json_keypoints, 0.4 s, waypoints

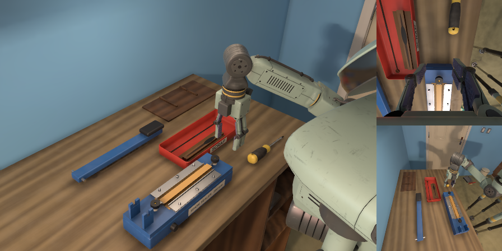R 596 -47 125, 0 -1 -100, -96 -29 0, 60. Base. Camera -89 557 793, 68 -46 -57, -53 -84 4
{"arm": {"points": [596.0, -45.8, 245.4, 634.5, -35.2, 125.3, 557.7, -58.6, 125.5]}, "base": [0.0, 0.0, 0.000]}

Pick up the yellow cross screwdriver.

{"arm": {"points": [565.1, -94.6, 222.9, 616.6, -128.7, 112.5, 539.5, -151.0, 112.6]}, "base": [0.1, 0.0, 0.000]}
